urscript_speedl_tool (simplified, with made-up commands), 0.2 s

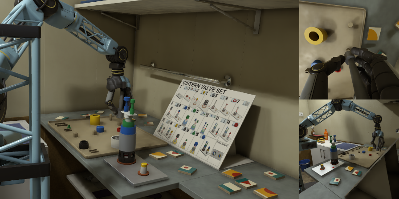R -126 363 1536, 9 99 5, 83 -10 55, 29, tips 0 -23 175, 30 14 176, 0 29 179, -30 16 176. Base. Camera 447, 1 19 98, 100 -6 0

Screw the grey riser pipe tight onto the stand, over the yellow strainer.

speedl(in_tool([-0.118, -0.013, -0.062, -0.01, 0.04, -0.37]), a=5)
rq_move(232)
set_thumb([0.000, 0.000, 0.000])
set_index([0.000, 0.000, 0.000])
set_middle([0.000, 0.000, 0.000])
set_ring([0.000, 0.000, 0.000])
set_base([0.000, 0.000, 0.00])
